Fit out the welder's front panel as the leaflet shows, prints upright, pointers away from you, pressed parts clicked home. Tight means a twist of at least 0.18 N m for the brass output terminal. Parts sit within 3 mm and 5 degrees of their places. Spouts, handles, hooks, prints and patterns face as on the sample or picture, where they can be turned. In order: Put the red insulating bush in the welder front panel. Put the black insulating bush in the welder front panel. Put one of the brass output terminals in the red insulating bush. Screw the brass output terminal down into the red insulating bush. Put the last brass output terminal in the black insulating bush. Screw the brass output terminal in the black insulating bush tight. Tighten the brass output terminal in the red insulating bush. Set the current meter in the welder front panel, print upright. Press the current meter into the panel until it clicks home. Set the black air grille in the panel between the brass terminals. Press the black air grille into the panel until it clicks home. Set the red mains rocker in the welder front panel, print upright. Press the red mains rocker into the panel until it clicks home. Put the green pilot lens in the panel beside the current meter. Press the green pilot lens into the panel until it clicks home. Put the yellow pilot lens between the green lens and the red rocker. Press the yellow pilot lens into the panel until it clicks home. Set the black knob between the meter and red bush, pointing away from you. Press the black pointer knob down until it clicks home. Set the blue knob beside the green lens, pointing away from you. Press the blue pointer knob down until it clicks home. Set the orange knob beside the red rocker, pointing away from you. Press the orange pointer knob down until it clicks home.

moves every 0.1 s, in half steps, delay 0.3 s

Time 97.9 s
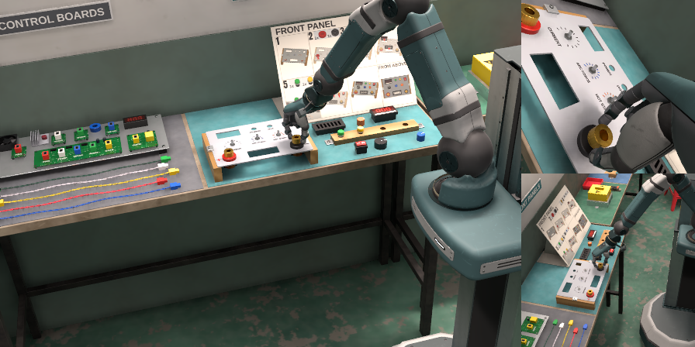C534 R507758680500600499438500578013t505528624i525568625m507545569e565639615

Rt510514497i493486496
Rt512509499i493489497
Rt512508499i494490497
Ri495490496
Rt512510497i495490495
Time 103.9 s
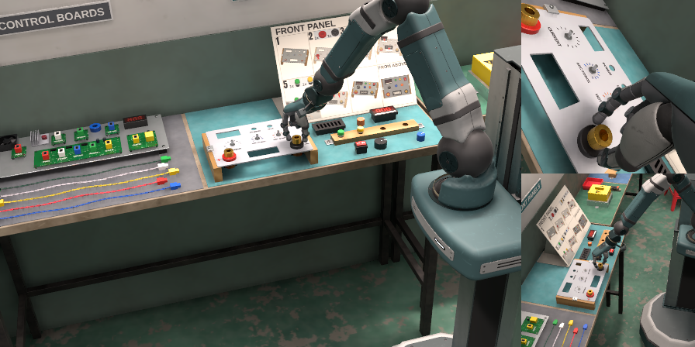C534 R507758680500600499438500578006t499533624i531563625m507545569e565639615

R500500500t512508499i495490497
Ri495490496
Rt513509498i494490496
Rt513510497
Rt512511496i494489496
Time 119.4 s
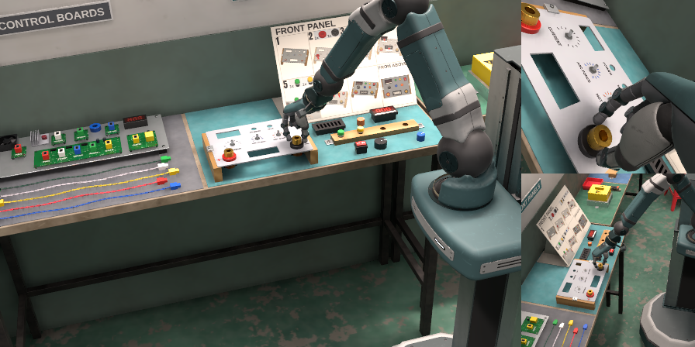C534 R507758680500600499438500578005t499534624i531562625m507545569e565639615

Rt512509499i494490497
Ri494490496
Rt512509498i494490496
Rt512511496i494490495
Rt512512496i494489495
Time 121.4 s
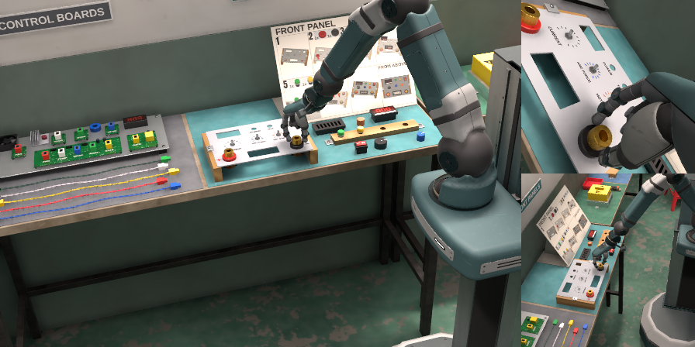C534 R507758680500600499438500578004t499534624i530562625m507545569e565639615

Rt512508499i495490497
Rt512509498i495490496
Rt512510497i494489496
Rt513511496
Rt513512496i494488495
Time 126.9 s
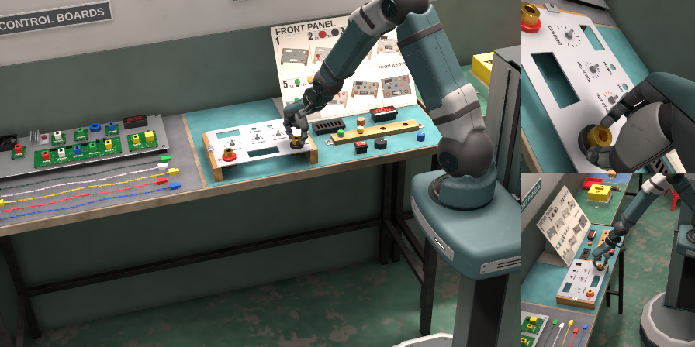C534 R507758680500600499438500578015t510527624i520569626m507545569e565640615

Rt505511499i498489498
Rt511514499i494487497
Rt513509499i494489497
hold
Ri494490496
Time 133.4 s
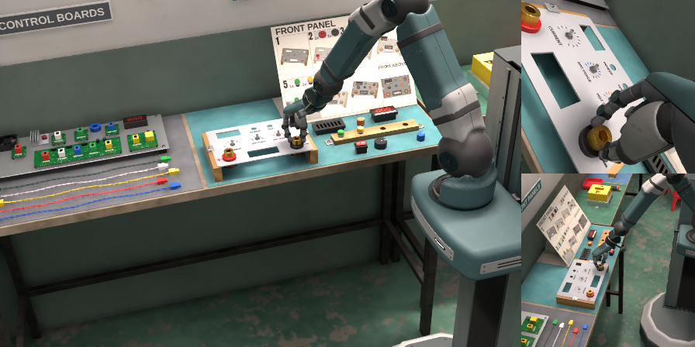C534 R507758680500600499438500578002t502536624i527560625m507545569e565640615

Rt512511497i495489496
Rt511512496i495489495
Rt510513496i495488495
Rt510513496
Ri497487496
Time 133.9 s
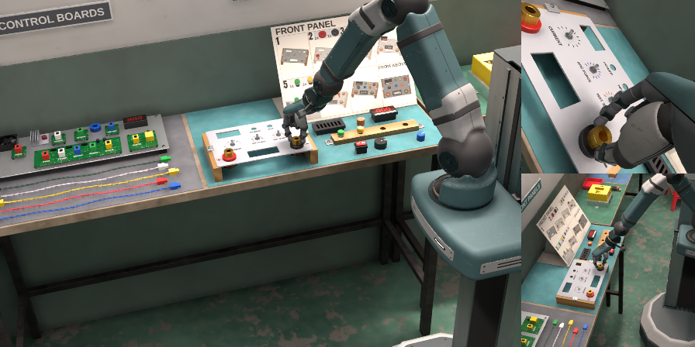C534 R507758680500600499438500578007t507532625i523563626m507545569e565640615

Rt499499499i500502500
Rt497496499i502504500
Rt496497499i503503500
Rt494500500i505500500
Rt492503500i508497500
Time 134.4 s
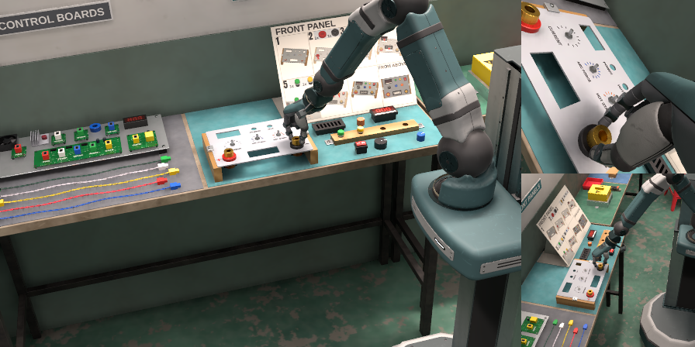C534 R507758680500600499438500578012t510529624i520567625m507545569e565640615

R500500500t491506500i508495500
Rt494506500i505494500
Rt501508500i500492499
Rt508512499i495488497
Rt511514498i493486496
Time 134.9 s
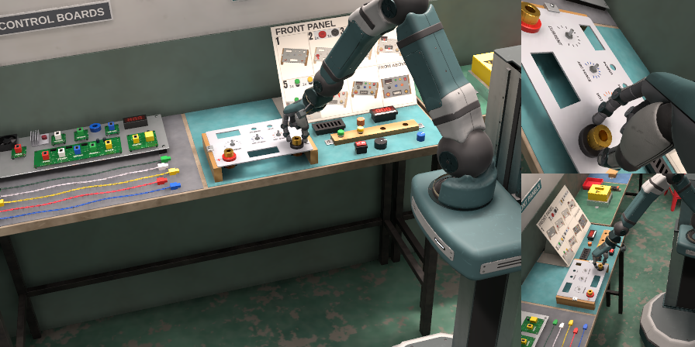C534 R507758680500600499438500578007t499533624i530564626m507545569e565640615

Rt512508499i494490497
hold
hold
Ri496490496
hold
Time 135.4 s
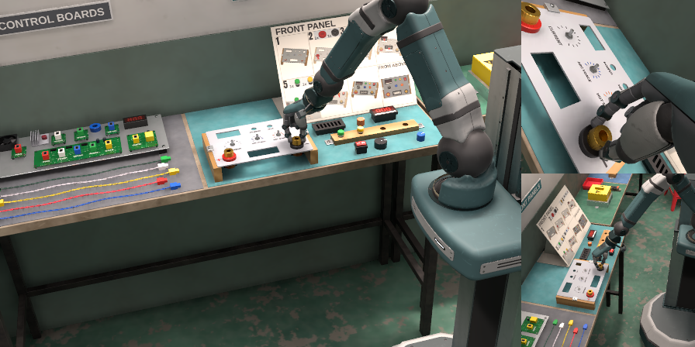C534 R507758680499600499438500578002t503535624i527560626m507545569e565640615

Rt510510498
hold
hold
hold
Rt506512497
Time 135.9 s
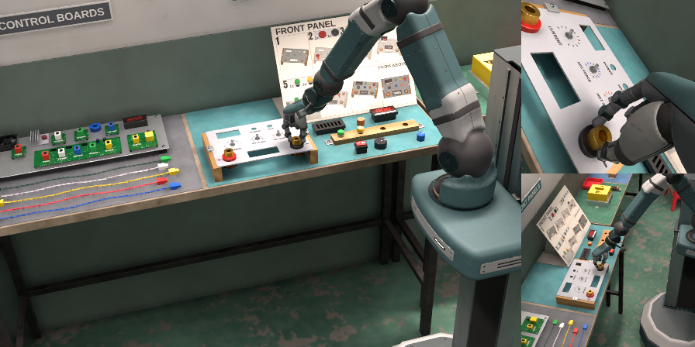C534 R507758680500600499438500578003t504535624i526561626m507545569e565640615

Rt501505499i500495498
Rt496499499i503501499
Rt497497500i503503500
Rt501495500i498505500
Rt507493500i492506500
Rt512494500i488506500
R500500500t501500500i499500500
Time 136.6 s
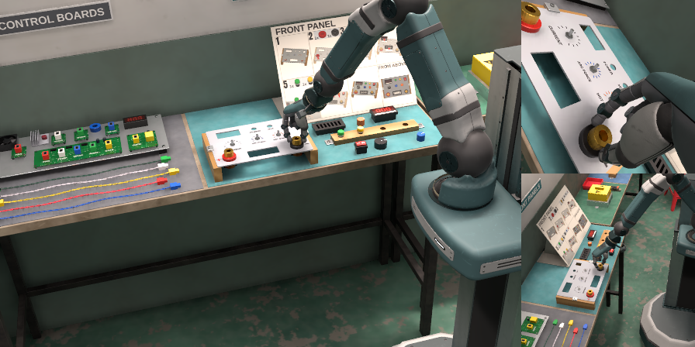C534 R507759680500600499438500578006t501533624i529563625m507545569e565640615

Rt500500501i500499500m500500501
Rt506497500i496500500m499499504
Rt508496500i493501500m499499504
Ri496501500m500499503
Rt502494501i498506501
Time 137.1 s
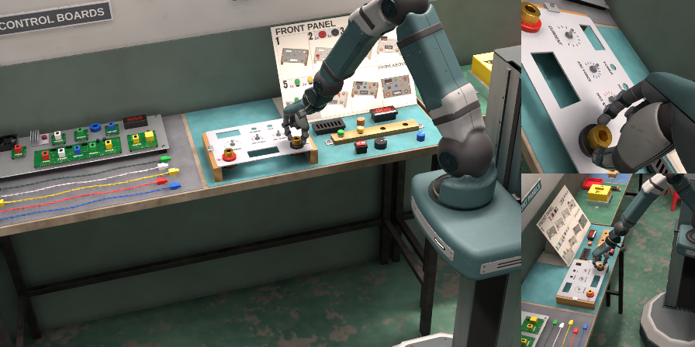C534 R507758680500600499438500578013t507529624i522568625m507545570e565640615

Rt500483502i498519502m500500501
Rt500471501i499526501
Rt500470498i500526498
Rt501479496i501518496
hold
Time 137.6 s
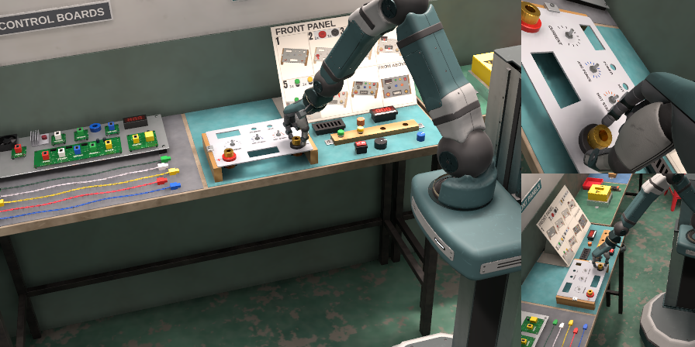C534 R507758680500600499438500578033t515515626i515582627m506544574e565640615

hold
hold
Rt500505501i500498500
Rt500516500i500489500
Rt500517497
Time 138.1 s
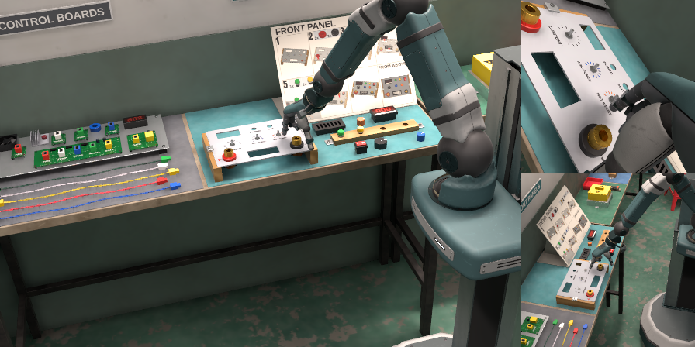C534 R507758680500600499438500578069t515488623i516601625m506544574e565640615

Rt500515492i500493498
Rt500514484i499491487
Rt500511486i500489482
Rt501510491i501491485
Rt500503497i501492493
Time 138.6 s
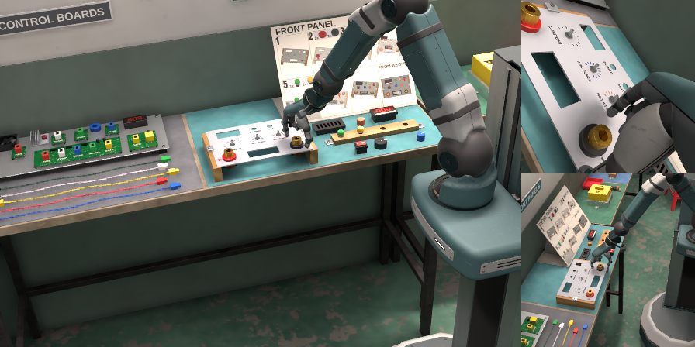C534 R507758680500600499438500578043t516508618i515589625m506544574e565640615

Rt501504499i501497498
Rt500500499
Rt500504499i500497499m500500499
Rt500499500i500499500m500499500
Rt500503500i501495499m500500499
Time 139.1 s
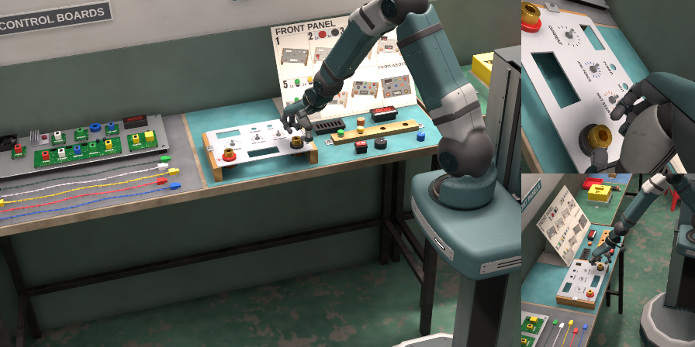C534 R507758680500600499438500578023t517520606i517574607m506544574e565640615

Rt500500501i500500501m500500501
Rt500502500i500497500m501500500
Rt500499500i499501501m500500501
Ri500501500
Rt500499500
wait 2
R500508500
R500518500
R502522502500498498500
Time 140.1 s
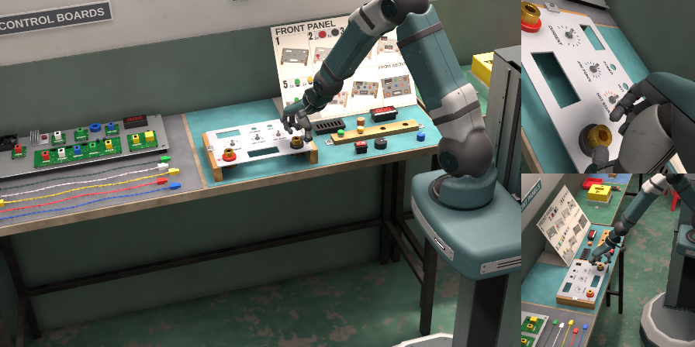C534 R507758680500600499438500578022t516521606i517572607m506544574e565640615

R502520502
R500512500
R500506500
hold
hold
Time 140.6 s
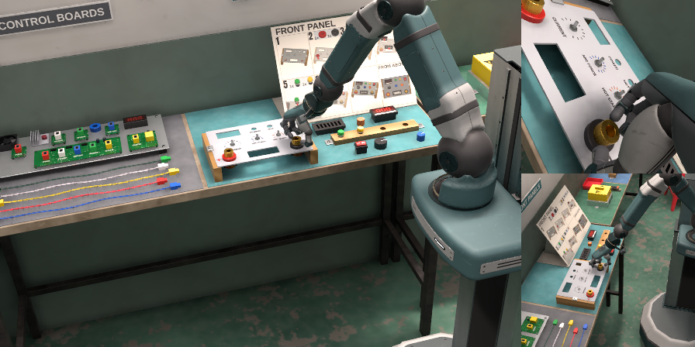C534 R507763680500600500437501578022t516521606i517572607m506544574e563642617

Rt500503500i500497500
R500500498t501505500i501495500
hold
Ri500495500
Rt500502500i500495500
Rt500502500i500501500
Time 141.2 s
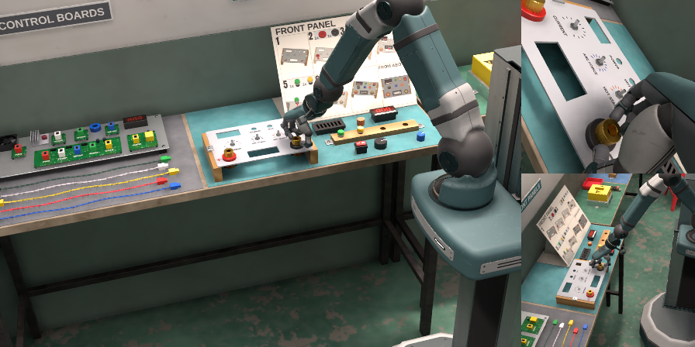C534 R507763680500600500437501578017t517524606i517569607m506544574e563642617

Rt500502500
Rt501503500
Rt501503500
Rt500503500
Rt500499500i500498500
Rt500502498i500495498m500500498
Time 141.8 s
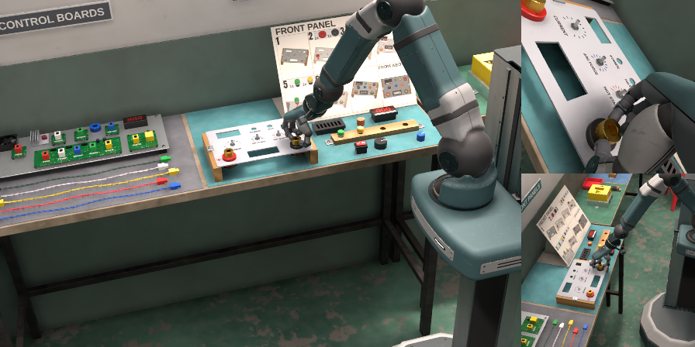C534 R507763680500600499437501578011t518530607i517569608m506544574e563642617

Rt500506497i501492497m500500497
Rt500508497m500500497
Rt501508497i501493497m500500497
Rt501507498i501493498m500500497
Rt501504499i501496499m500500497
Rt500502499i500497499m500500497
Rm500500497
Rm500500497
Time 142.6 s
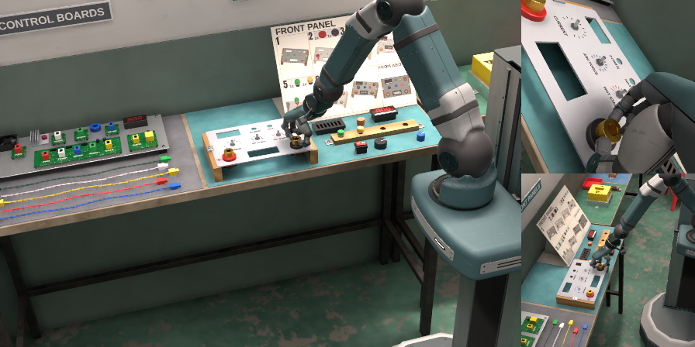C534 R507763680500600500437501578010t518530606i517567607m506544569e563642617

Rm500500497
hold
hold
Rt501506498i501494498m500500501
Rt500499500i500503500m500500503
Rt500497500i501505500m500500504
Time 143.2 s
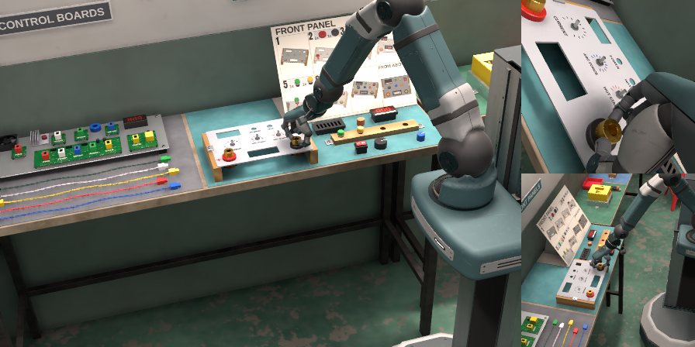C534 R507763680500600500437501578010t518530606i517567607m506544564e563642617

Rt495497500i504504500
Rt490499500i509500500m500500502
Rt487502500i512496500m500500502
Rt490504500i510495500m500500502
Rt496506499i503494499
Rt503510499i497491498m500500501
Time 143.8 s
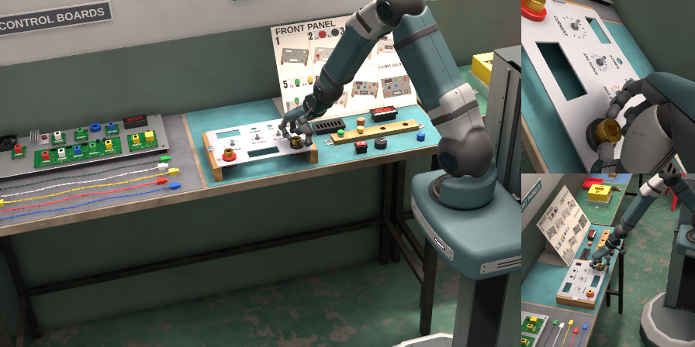C534 R507763680500600500437501578013t508528606i526569608m506544569e563642617

Rt507512497i494489496m500500501
Rt508508498i495492497
Rm500500501
Rt509507497i495493496
Rt509507496i495493496
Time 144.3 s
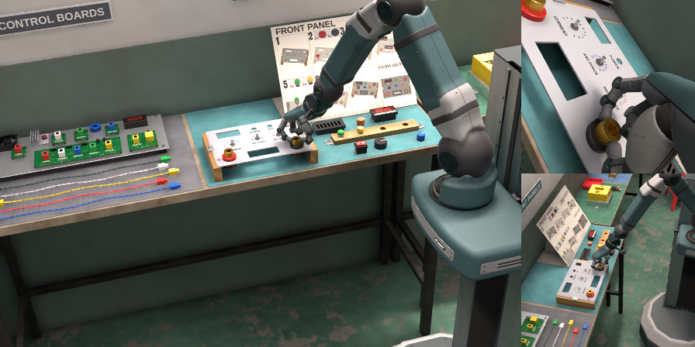C534 R507763680500600500437501578003t505535606i529563607m506544571e563642617

Rt509507496i494493496
Rt509508495
Rt509508495i495492495
Rt508509495i496491495
Rt507509495m500500501
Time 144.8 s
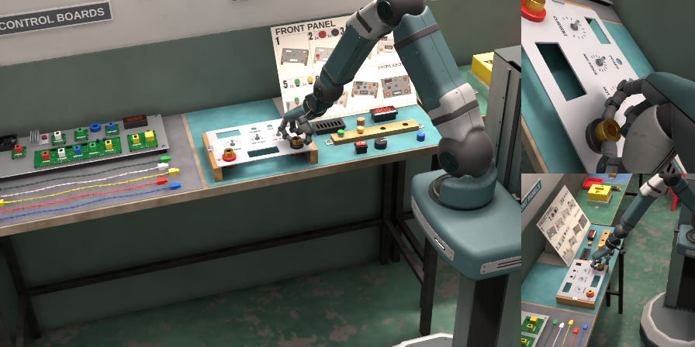C534 R507763680500600500437500578007t512532607i523566608m506544571e563642617

Rt503498500i498500500
Rt501497500i499503500
Rt501497500i500505500
Rt498498500i503504500
Rt492500500i508501500
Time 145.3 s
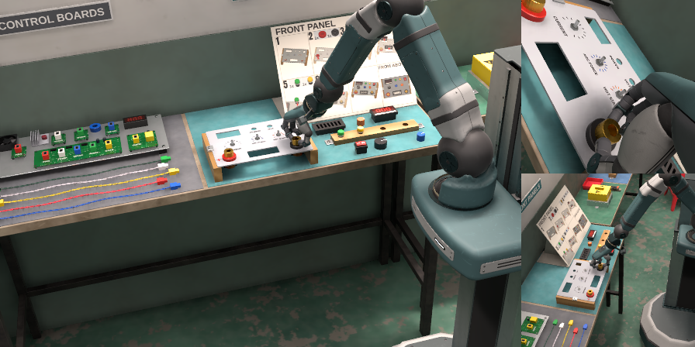C534 R507763680500600500437501578011t518529606i517568608m506544572e563642617

Rt487501500i511497500
Rt487503500i511495500
Rt493505499i506494499
Rt501509498i499492498
Rt507512497i495489496
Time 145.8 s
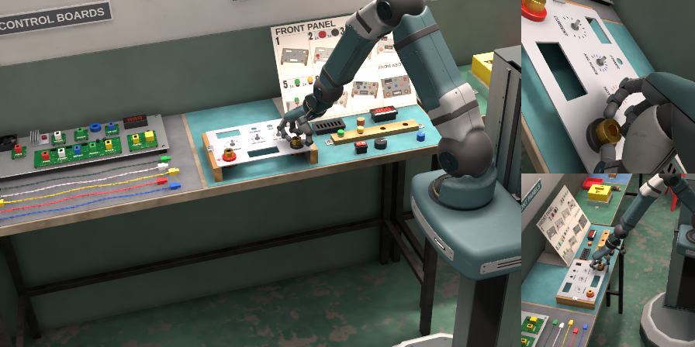C534 R507763680500600500437501578011t504529606i530567608m506544572e563642617

Rt508511497i494490496
Rt508508498i495493497
Rt509507497
Rt509507497i494493496
Rt509507496
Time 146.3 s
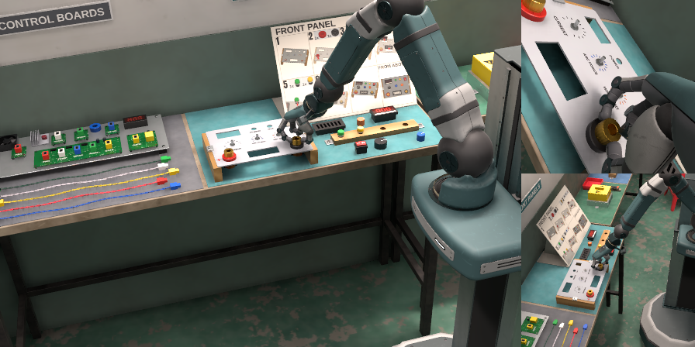C534 R507763680500600500437501578004t506534606i528563608m506544572e563642617

Rt509508495i494492495
Rt509508495i495492495
Rt509509495i495491495
Rt508509495
hold
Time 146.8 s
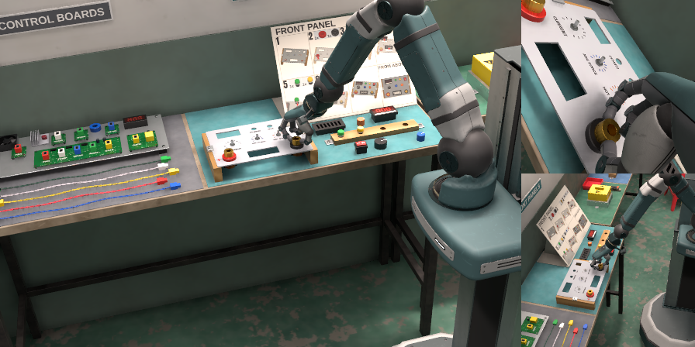C534 R507763680500600500437500578008t512532607i522566608m506544572e563642617

Rt503498500i499502500
Rt502496500i499505500
Rt500497500i501505500
Rt495498500i506503500
Rt489501500i510499500
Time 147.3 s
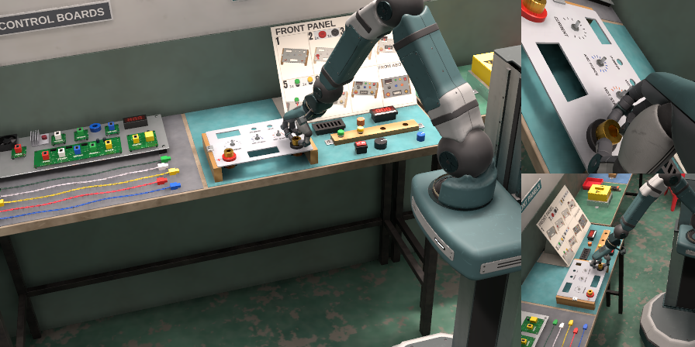C534 R507763680500600500437501577012t517529606i518568608m506544572e563642617

Rt487503500i512496500
Rt491504500i508494500
Rt498507499i502493498
Rt505510498i496490497
Rt508512497i494489496
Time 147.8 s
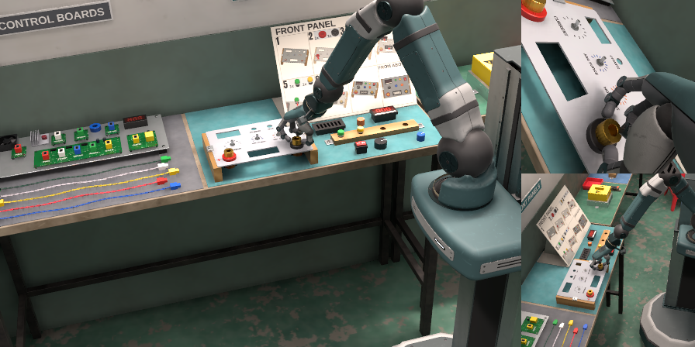C534 R507763680500600500437501578011t504530606i531567608m506544572e563642617

Rt508508498i495492497
Ri495493497
Rt509507496
Rt509507496i494493496
Rt511507496i494493496
